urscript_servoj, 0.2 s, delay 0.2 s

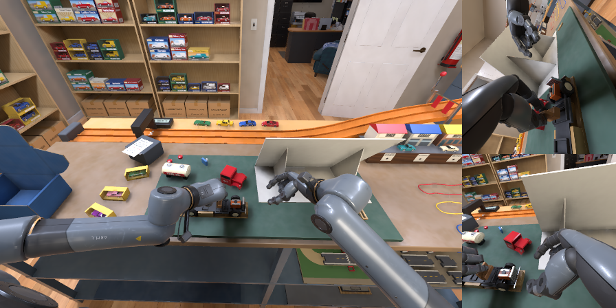R joints 23 37 -38 122 39 -62 71, 523 12 144, -15 65 -74, 99 9 -11, 25, tips 17 18 124, 26 75 125, 6 44 75, -13 40 66. L joints 8 78 -48 131 -10 -30 44, 496 186 92, 52 12 -85, -60 75 -27, 0, tips 16 -38 124, 24 -54 126, 6 -44 67, -13 -42 60. Torso joints 713. Base. Camera 131 25 617, 73 23 -65, 29 -96 0
servoj([0.4056, 0.6452, -0.6660, 2.1334, 0.6828, -1.0790, 1.2414]) # right
rq_move(189) # right
set_thumb([0.017, 0.018, 0.124]) # right
set_index([0.026, 0.075, 0.125]) # right
set_middle([0.006, 0.044, 0.075]) # right
set_ring([-0.013, 0.040, 0.066]) # right
servoj([0.1375, 1.3662, -0.8384, 2.2923, -0.1780, -0.5304, 0.7733]) # left
rq_move(255) # left
set_thumb([0.016, -0.038, 0.124]) # left
set_index([0.024, -0.054, 0.126]) # left
set_middle([0.006, -0.044, 0.067]) # left
set_ring([-0.013, -0.042, 0.060]) # left
set_torso([0.713])
set_base([0.000, 0.000, 0.0000])

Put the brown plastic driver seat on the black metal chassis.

rq_move(190) # right
set_index([0.027, 0.075, 0.125]) # right
set_middle([0.006, 0.044, 0.074]) # right
servoj([0.1066, 1.3431, -0.8165, 2.2711, -0.1966, -0.5074, 0.8002]) # left
set_thumb([0.018, -0.046, 0.122]) # left
set_index([0.023, -0.046, 0.123]) # left
set_middle([0.006, -0.044, 0.068]) # left
set_base([0.000, 0.000, 0.0001])
